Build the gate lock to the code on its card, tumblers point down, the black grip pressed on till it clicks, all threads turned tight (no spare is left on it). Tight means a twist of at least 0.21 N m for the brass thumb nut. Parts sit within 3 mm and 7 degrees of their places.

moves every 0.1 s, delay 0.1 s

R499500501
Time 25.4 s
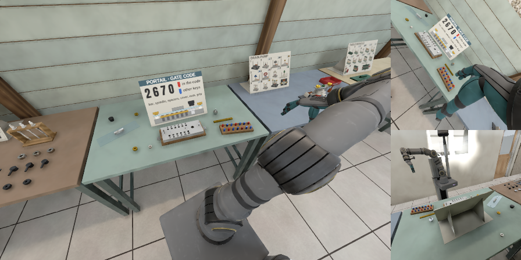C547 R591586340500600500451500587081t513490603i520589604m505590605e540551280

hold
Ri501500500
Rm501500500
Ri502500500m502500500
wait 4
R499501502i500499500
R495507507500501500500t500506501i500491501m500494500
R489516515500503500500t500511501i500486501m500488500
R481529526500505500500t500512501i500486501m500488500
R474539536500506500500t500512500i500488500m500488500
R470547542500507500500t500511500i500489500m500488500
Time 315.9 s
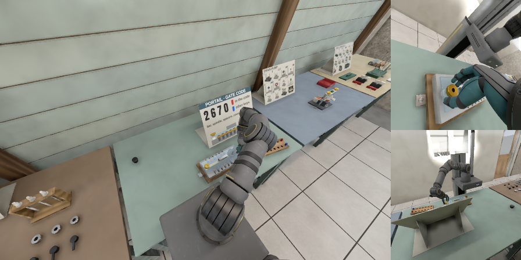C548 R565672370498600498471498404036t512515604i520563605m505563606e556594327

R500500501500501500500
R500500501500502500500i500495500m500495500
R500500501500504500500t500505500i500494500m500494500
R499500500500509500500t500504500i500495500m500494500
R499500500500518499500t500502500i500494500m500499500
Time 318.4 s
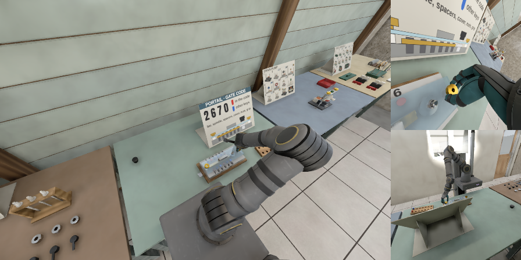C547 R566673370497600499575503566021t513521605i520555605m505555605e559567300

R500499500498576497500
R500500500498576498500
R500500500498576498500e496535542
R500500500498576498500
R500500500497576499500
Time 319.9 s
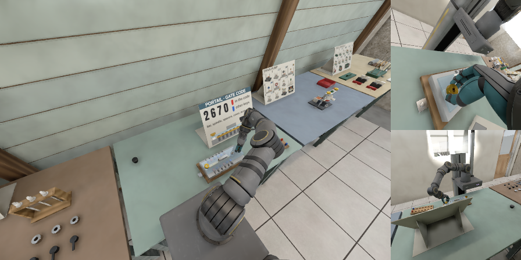C548 R565673370498600498436498423021t511522604i520555605m505556605e565600321

hold
Rt502513496i499494498m500494498
R499500500500502500500t502510497m500495498
hold
hold
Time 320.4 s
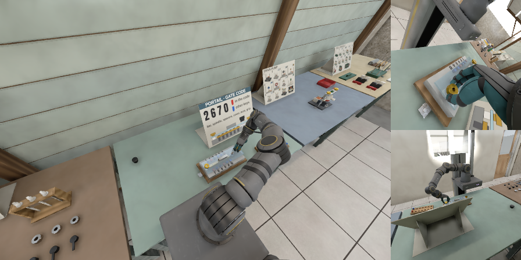C548 R566673370498600498424497435021t511522604i520556605m505556606e568601318

R499499501i499495499
Rt501505499i500497499m500498499
R499499501500499500500t500501500i500501500m500500501
R499499500500495500500t500499500m500501500
R499499500500487500500t500498500i500501500m500502500
R499499500501476500500t500498500i500502500m500502499
R499500500501463500500t500497500i500503500m500503500
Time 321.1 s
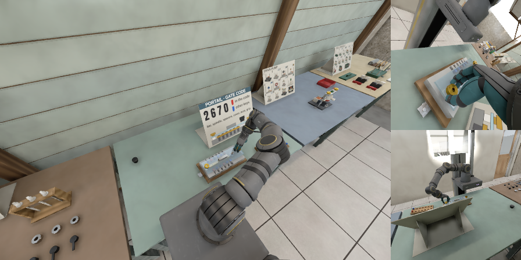C548 R565673370498600498431497427025t511520604i520558605m505559606e566601320

R499500500501450500500t500495500i500505500m500505500
R499500500501438501500t501496500
R499499500501430501500
R500499501501425501500i500502500
R500499501501424500500
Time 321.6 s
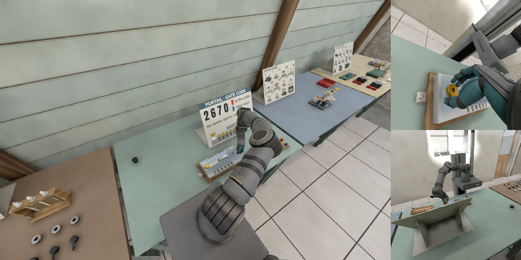C548 R565673370498600499504499400035t512516604i520563605m505563606e561597324

R500499500501424500500e498468488
R499499500501424500500
R499499500501424501500
R499499500501423501500e506464470
R499499500501423501500
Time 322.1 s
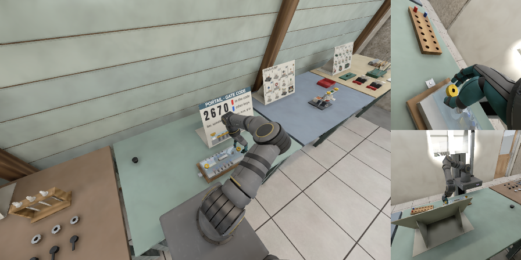C548 R566673370498600499588501452035t512516604i520563605m505564606e561584317

R499499499501423501500e509467459
R498499500501424501500
R498500499501424501500e509474452
R498500499501424501500
R499500499501424501500e509484453
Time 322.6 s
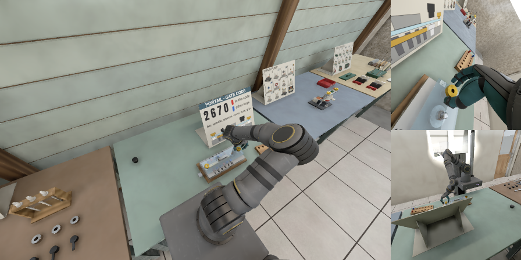C547 R566673370498600498586502551035t512516604i520564605m505564606e564572301

R499500499501424502500
R499501499501424502500
R500500500502424502500
R501498502503424502500
R502496502503424502500
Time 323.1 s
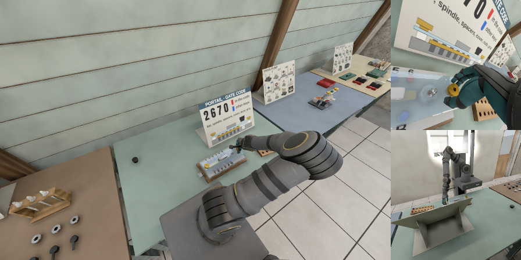C547 R565673370499600498501502600035t512516604i520563605m505564606e561566295

R502497501502424502500
R502498499501424502500
R502500498500424501500
R502501499500424501500
R502501500500424501500
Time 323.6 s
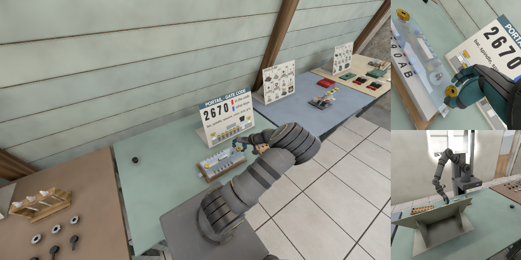C547 R565672370498600500415499552035t512516604i520563605m505564606e563575306

R502501501500424501500
R502500502501424501500
R501500502501424501500
R500500502501424500500
R499500502501424500500
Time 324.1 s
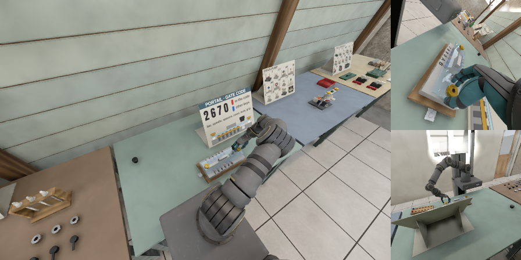C548 R565672369498600499411498454035t512516604i520563605m505564606e561590321

R499500503501430500500
R499500503500440501500e481508517
R499500503500456500500e494506507
R499500502500474500500
hold
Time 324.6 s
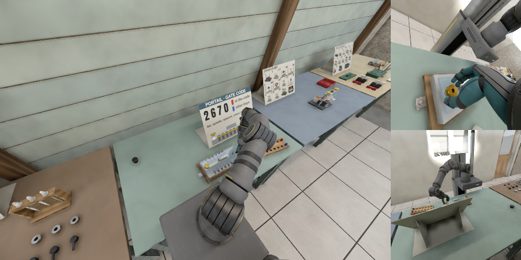C548 R565673369498600498468498405035t512516604i520563605m505564606e556594327

hold
hold
hold
R500500501t501503500i500497500m501496499
R500501501500501500500t501505500i500495500m501494499
R500501501500502500500
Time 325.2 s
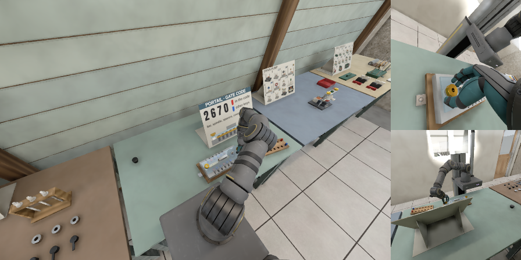C548 R565673370498600498471498404031t513518604i520561605m506561605e556595327

R500500501500504500500t500504500i500495500m500495500
R500500500500510500500t500503500i500495500m500496500
R500499500500518499500t500503500i500495500m500501500
R500500500500531499500t500499500i499500500m500499500
R500500501499543499500t501506499i499498499m499497499
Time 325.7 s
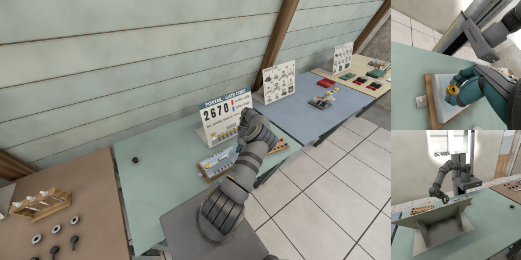C548 R566673370498600499456498410024t512521604i521556606m506558605e557596326

R500500501499557499500t501511497i499496498m499493498
R500500501499566499500
R500499500499573499500t501511497i499494499
R499499500499575500500t502511497m500493497
R499499500499577500500t502513496i498492498m500492497
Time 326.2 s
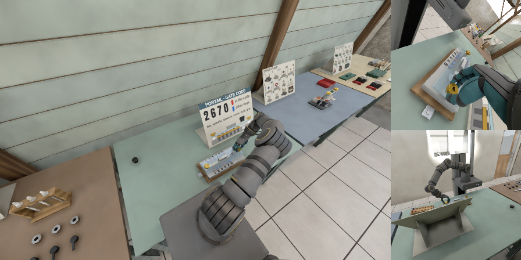C547 R565673370499600498403499474021t512523604i520556605m505557605e565590316

R499499501499577500500
R500499501499577499500m500493498
R500499501499577499500i499493498m500494498
R500499501499576499500
R500499501499576499500
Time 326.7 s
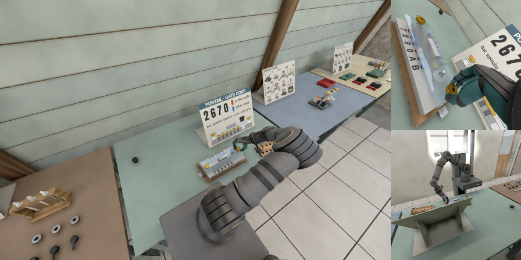C547 R565673370498600499428500570021t514522604i520555605m505555604e566574301

R500499501499576499500
R501499500499576499500t499515496i499495499m500496499
R501499500498576498500
R501499500498576498500
R501499500498576498500
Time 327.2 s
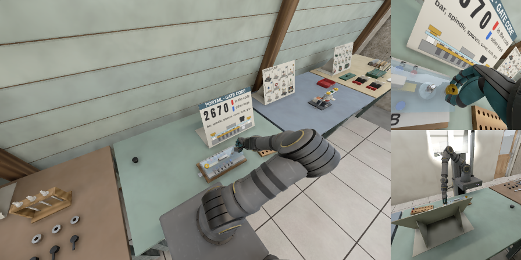C547 R565673370497600499522502597021t512521604i520555605m505555605e562567294

R501499500498576498500
R501499500498576498500e489510537
R501499501498576498500
R501499501498577498500e494525544
R500499501498577498500
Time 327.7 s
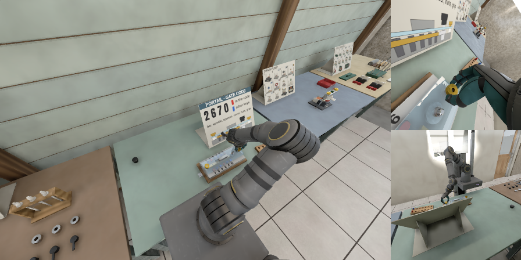C548 R566673370497600499595503531021t512521604i520554605m505555605e559570306

R500500500498577498500t502516495
R500500500498576498500e496538539
R500500501498576498500
R500500501498576499500
R500499501498576499500
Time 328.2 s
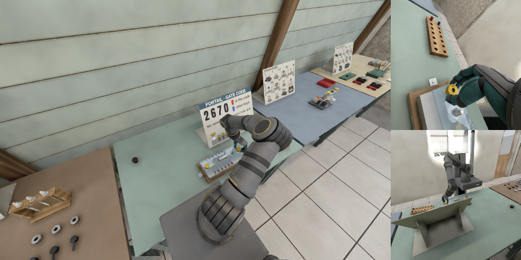C548 R566673369498600499576501434021t511521604i520554605m505555605e557584320

R500500501498576499500
R500500501498576499500
R500500501498576499500
R501500501499576499500t503515496
R501500501499575499500e521519488
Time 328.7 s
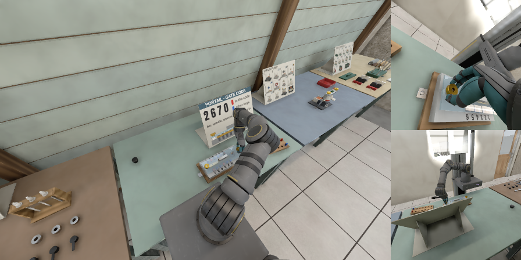C548 R565673369498600498484498401021t512522604i520555605m505556605e559597325

R501500500499566499500e526514480
R500500501499554499500e528514477
R500499501499535500500
R500499501500519500500
hold
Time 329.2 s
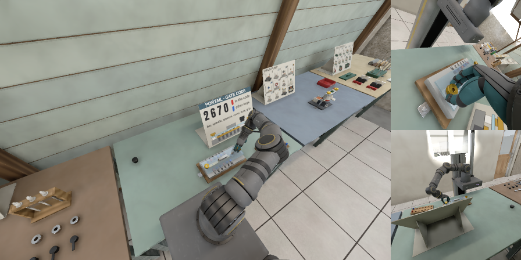C548 R565673370498600498425497434021t512522604i520555605m505556605e567601319

Rt503514496i499494498m500494497
hold
hold
R500499500t501507498i499497499m500497499
R500499499500497500500t499500500i500500501m500500501
R500499499500491500500t500499500i500501500m500501500
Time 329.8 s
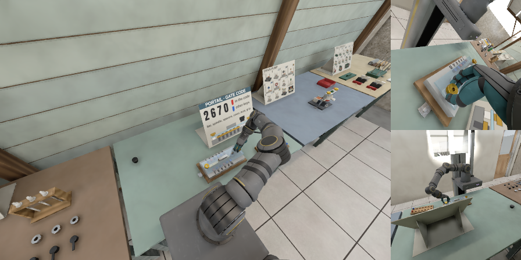C548 R565673370498600498424497435022t512522604i520556605m505557605e568601318

R500499499500482500500t500498500i500501500m500501500
R500500500501469500500t500498500i500502500m500502500
R500500500501457500500t500498500i500503500m500503500
R500500501501445501500t500495500i500506500m500505500
R499499501501438501500
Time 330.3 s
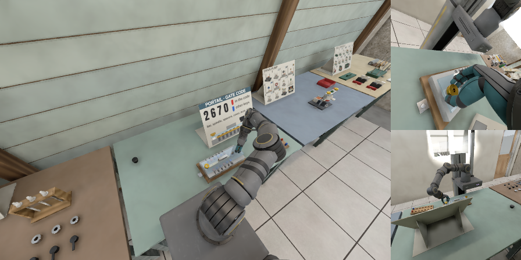C548 R566673369498600499457498410029t512519604i520560605m505560605e564601322

R499499501501433501500
R499499500501431500500
R500499500501430500500
R499499500501430500500t501500501e500470487
R499499500501430501500
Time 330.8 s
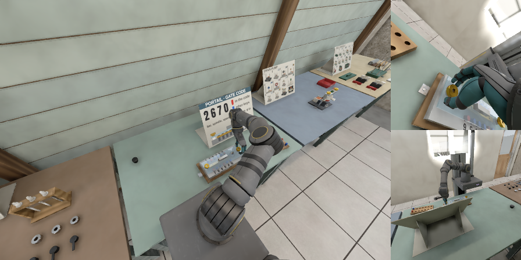C548 R566673370498600499546500411036t512515604i520563605m505563605e560592322

R499499500501430501500
R499499500501430501500
R499499500501430501500e506467469
R499500500501431501500
R499499500501431501500e509472460
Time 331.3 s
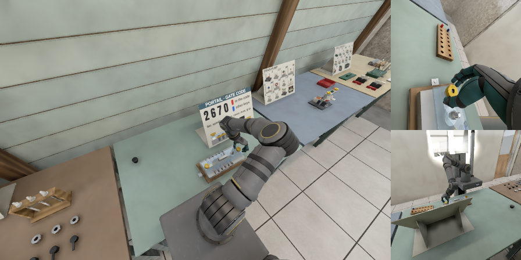C548 R566673370498600499599502485035t513515605i520563605m505563605e562580312

R499500499501431501500
R499500499501430501500e509478455
R498500499501430501500
R499499499501430501500e508486458
R499500499501430502500
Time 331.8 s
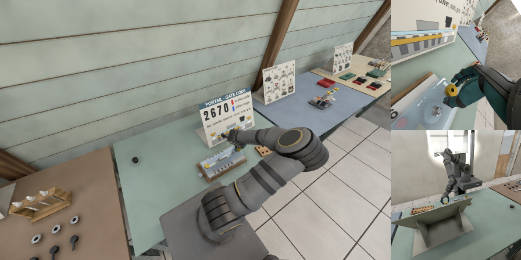C547 R566673370499600498570502571035t513515605i520563605m505563605e565571296

R500500499501431502500
R500500501502431502500
R501498502503432502500
R501497502503439502500
R500498500501449502500
